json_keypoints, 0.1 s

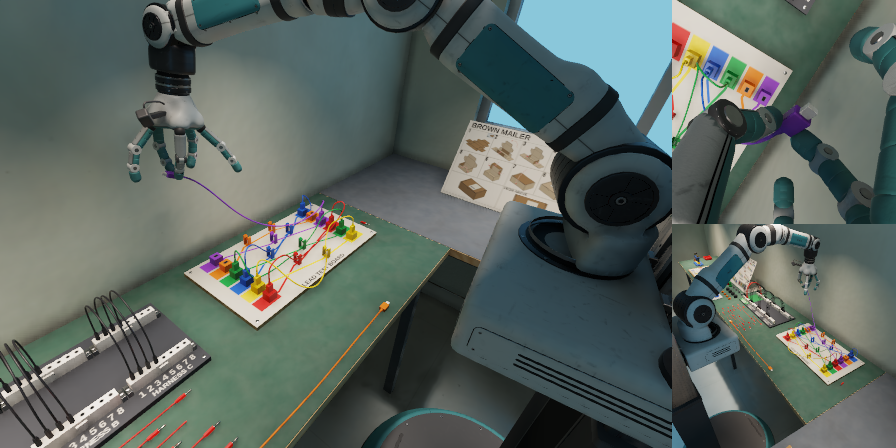R 758 140 1065, 3 14 -99, 89 -46 -4, 42, tips 0 -15 147, 74 -24 147, 7 12 148, -34 46 147, -112 -36 129. Base. Camera 162 532 1367, 41 -74 -54, -85 -52 7
{"arm": {"points": [755.0, 122.8, 1183.6, 730.8, 153.8, 1066.1, 785.5, 125.3, 1063.6], "thumb": [0.0, -15.4, 147.2], "index": [74.1, -23.9, 146.7], "middle": [6.8, 12.0, 147.6], "ring": [-33.9, 46.3, 146.7], "little": [-111.6, -36.4, 129.2]}, "base": [0.0, 0.0, 0.000]}

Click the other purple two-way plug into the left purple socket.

{"arm": {"points": [757.6, 124.2, 1181.5, 740.4, 151.7, 1063.6, 782.1, 130.0, 1061.8], "thumb": [0.0, -12.0, 146.0], "index": [73.9, -23.9, 146.9], "middle": [4.7, 7.0, 145.2], "ring": [-33.8, 46.8, 146.0], "little": [-111.1, -36.2, 129.6]}}
